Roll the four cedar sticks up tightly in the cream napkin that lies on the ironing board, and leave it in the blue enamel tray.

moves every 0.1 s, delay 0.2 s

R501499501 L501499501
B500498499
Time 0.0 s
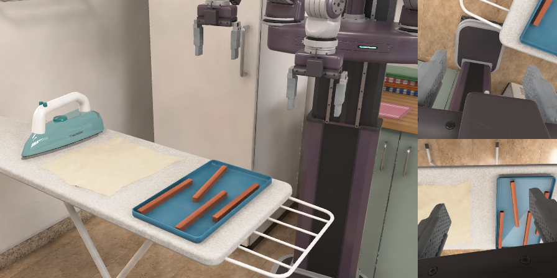C522 R505561549500600500590500457094e534445572 L560580488501600500410501544094e592466512

B501492498
B502483496
B503474494
R497501502 B504466492
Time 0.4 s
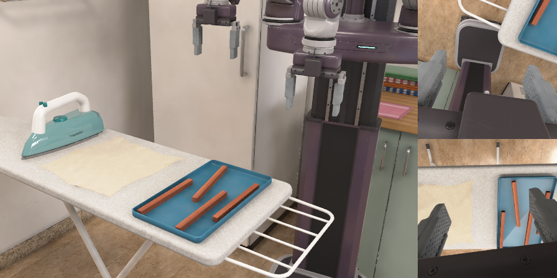C522 R503561550499600500590501456094e531445573 L557580489501600500410500544094e589466514

B505459491
B506452489
B507446487
L500499501 B507442486
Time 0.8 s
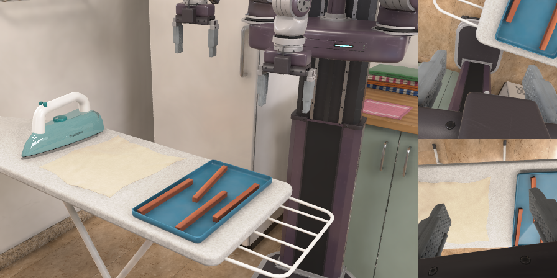C522 R486561558500600500589500454094e515445580 L538580496501600500411501546094e571466520

B507437486
B508434485
B508432484
B508431484
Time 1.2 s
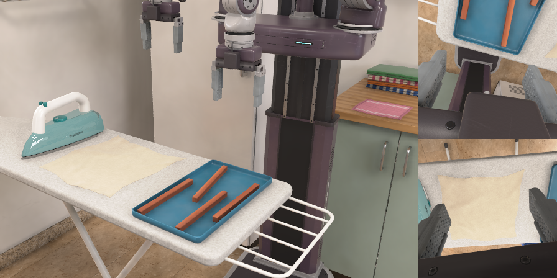C522 R461561572500600500587500450094e491445593 L510580507501600500413501550094e544466529

B508432484
B507435485
B507438485
B507441486
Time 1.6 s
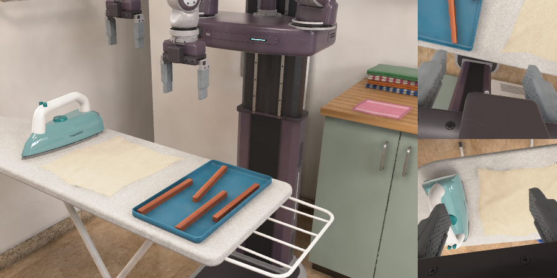C522 R429562591500600500584500446094e464445608 L476580523501600500416501555094e515466542

B506447488
B506452489
B505460490
B504466492
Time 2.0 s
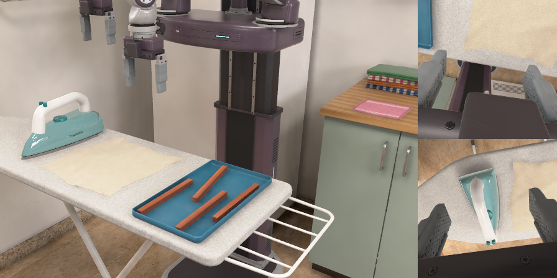C522 R411562603500600500582500443094e444445621 L455580534501600500418501557094e492466553

B503474494
B502482496
B501492498
hold
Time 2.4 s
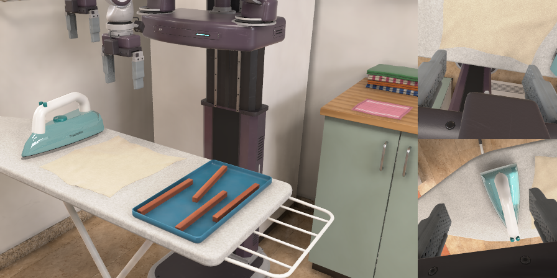C522 R400562611500600500581500441094e434445627 L443580541501600500419501559094e480466559

hold
hold
hold
hold
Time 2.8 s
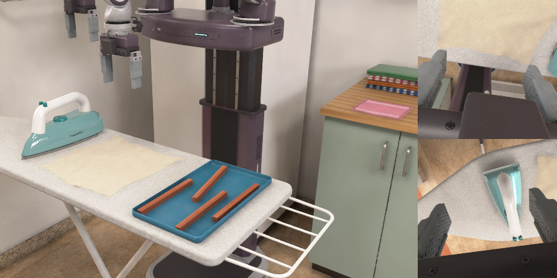C522 R401561610500600500581500441094e433445628 L444580540501600500419501559094e480466559

R500501501 L500500501
R502506500e500507500 L502506500e500507500
R502513500e501515500 L503514500e500515500
R502519500e500521500 L502520500e500521500
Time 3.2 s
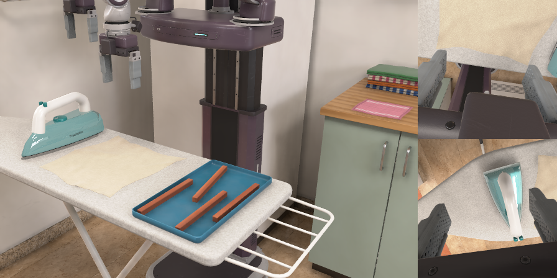C522 R400564610500600500581500441094e433446627 L443582541501600500419501559094e480467559

R502520500e500521500 L501520500e500522500
R502516501e502518501 L501516501e501517500
R501508501 L502508501e501509500
hold
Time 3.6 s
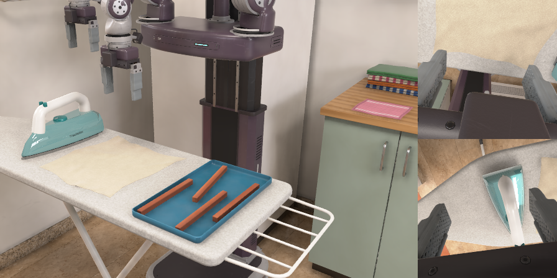C522 R401571610500600500581500441094e433454628 L443590541501600500419501559094e480475559

hold
hold
hold
R507504493500511500460 L507504489501500501460
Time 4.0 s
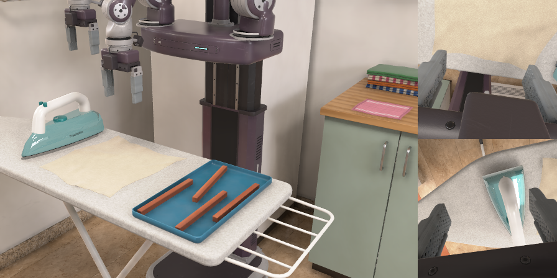C522 R401571610500600500581500441094e433455628 L444590541501600500419501559094e480476559

R514509486500523500460 L515508477501500502460
R521513479500534500460 L524513464502500503460
R526516474500541500478 L529516456502500504460
R527518471500544501500 L531518452502500504461
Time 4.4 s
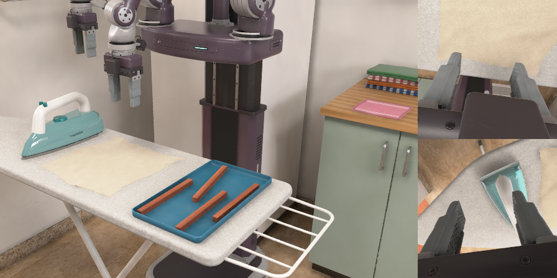C522 R405575605500600500561500421049e432456624 L448593532499600502419498559052e482478552

R527518471500546500500 L532519451502500504500
R527518472499546500500 L531519451501501504500
R527519473499546500500 L531518451501501504500
R524520475499546500500 L531518452501500504500
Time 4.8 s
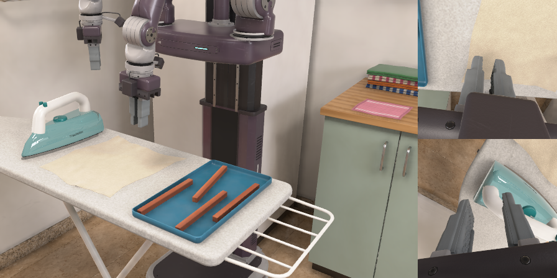C522 R417584591500600501491501400036e433461612 L462602509492599507420489559013e489485536

R521524478498543500500 L530519453502500503500
R518533482498532500500 L526524459501500503500
R514541486499518500500 L521529468501500503500
R508541492499508500500 L513530481
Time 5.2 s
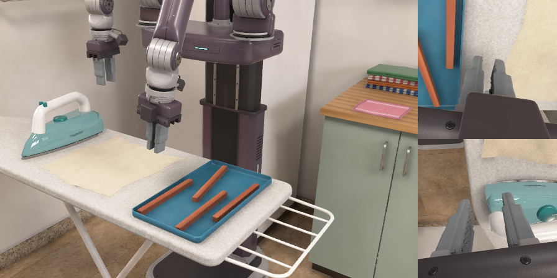C522 R425596582500600501442501418036e433469599 L473612491487599510421483559013e498496522

R503535498 L506526491
R501520502e496519492 L501515498e499513495
L500505501
hold
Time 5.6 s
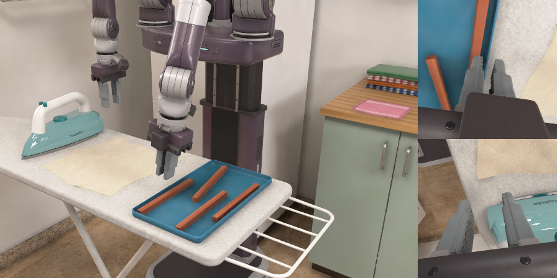C522 R426608580500600501439501421036e431482590 L475621486486598511421482559013e501507517

hold
hold
hold
L502507498
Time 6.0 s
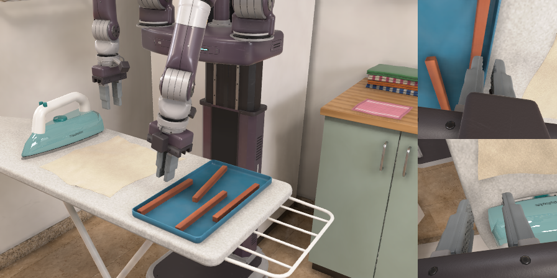C522 R426608580500600500439500421036e431482590 L476621486486598511421482559013e500507517

L503513496
L504516496
L503514497499501500500
L501512498
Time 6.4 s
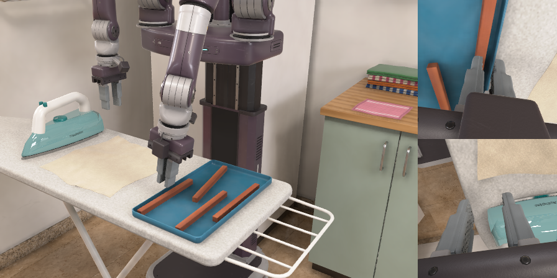C522 R426608580500600500439500421036e431482590 L476626485486598511421482559013e501512515

L500509500
L500509501
L500508501
hold
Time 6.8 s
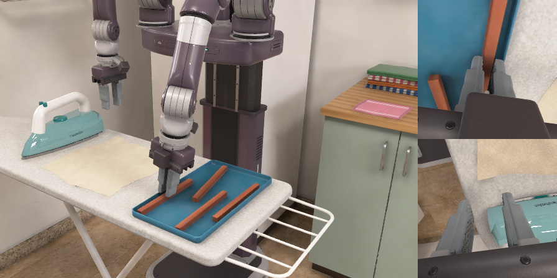C522 R426608580500600500439500421036e431482590 L477631484486598510421483559013e501516514

hold
hold
L506503508
L512502514
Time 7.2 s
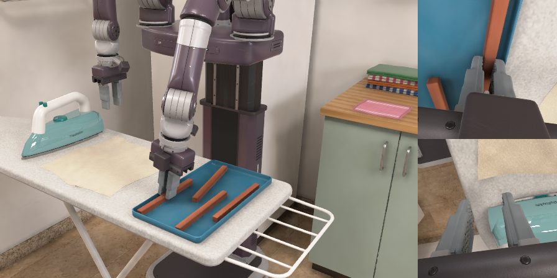C522 R426608580500600500439500421036e431482590 L477631484486598510422483560013e501517514

L516503519
L516503519
L517503520
L516503519
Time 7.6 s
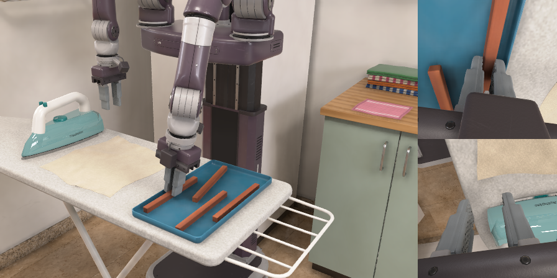C522 R426608580500600500439500421036e431482590 L482631490485598510422483559013e503513515

L516503518
L516503519501500499500
L516503520
L516503520
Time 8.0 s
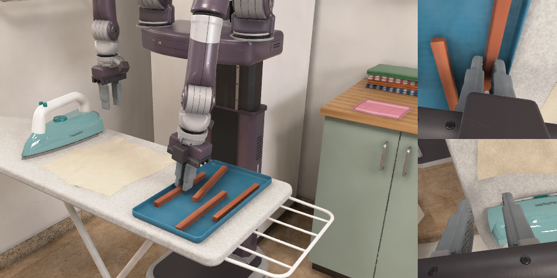C522 R426608580500600500439500421036e431482590 L488631496485598510421482559013e506510515

L516503520
L516503519
L516503519
L515503518
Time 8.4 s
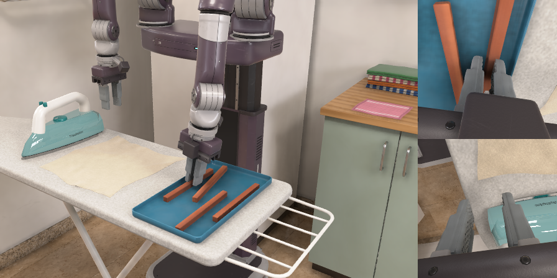C522 R426608580500600500439500421036e431482590 L494631503485598510421482559013e509508517

L510501513
L505498507499500498500
L502495503497500495500
L500494501495500492500
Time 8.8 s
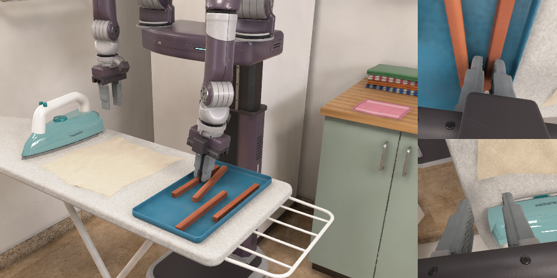C522 R426608580500600500439500421036e431482590 L498631507487599509421484559013e511506518

L500494502495500493500
L500495502496500494500
L501495499496500494500
L501496500497500495500
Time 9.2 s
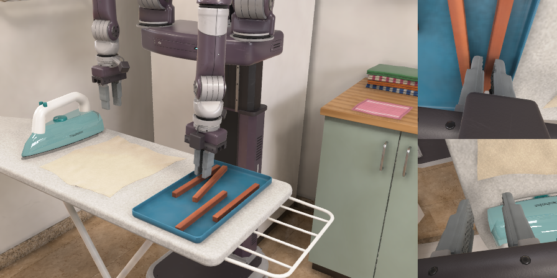C522 R426608580500600500439500421036e431482590 L498628507497600503420496560013e505503518

L500498503498500497500
R500500501
hold
hold
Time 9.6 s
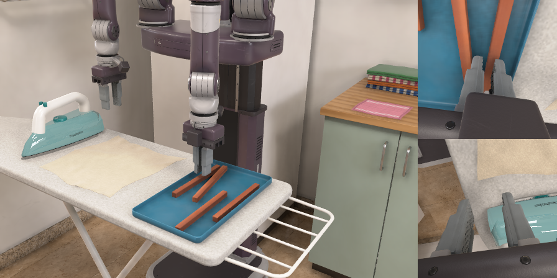C522 R426608580500600500439500421036e431482590 L498628507500600500420500560013e502501517

hold
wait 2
L500499502
hold
hold
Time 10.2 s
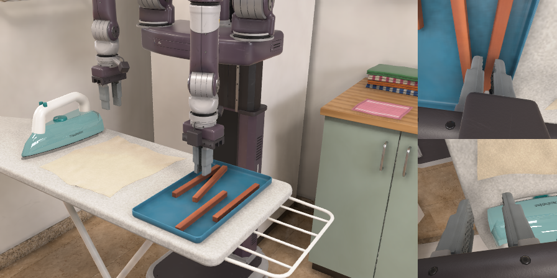C522 R426608580500600500439500421036e431482590 L498628507500600500420500560013e502501517

L500499501500500500540
L500499501500500500540
L501499501500500500540
L501500501500500500513
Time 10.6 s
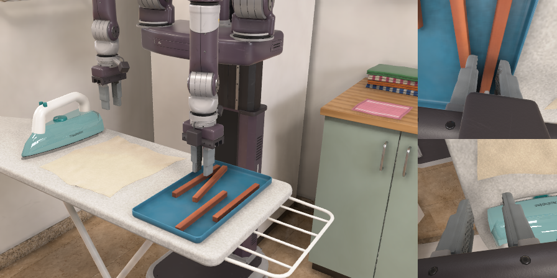C522 R426608580500600500439500421036e431482590 L497628507500600500420500560055e502501517

hold
L502500498500497500500
L504500494500493500500
L504504492500492500500
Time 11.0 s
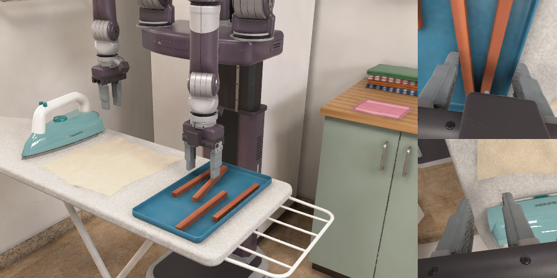C522 R426608580500600500439500421036e431482590 L498628506500600500418499558066e502501516

L503508494500493500500
L502511497
L501513499499498500500
L500510501
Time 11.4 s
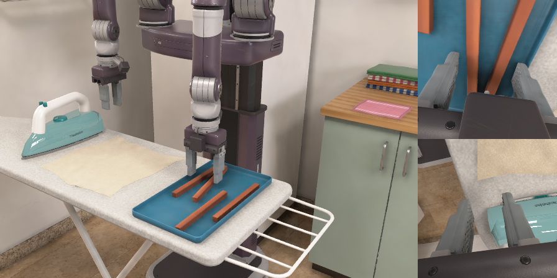C522 R426608580500600500439500421036e431482590 L499631504500600501414499551066e503504514

hold
hold
L501499501500500500460
L501499501500500500460
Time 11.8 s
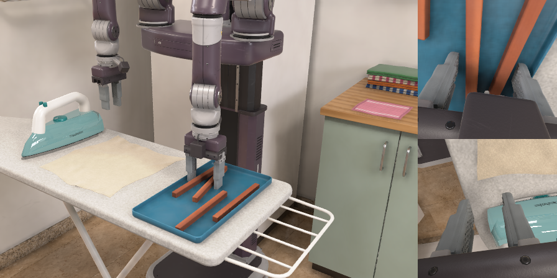C522 R426608580500600500439500421036e431482590 L499634504500600500414500550066e503507514

L500499501500500500469
hold
hold
L500490501
L500477501500501500507
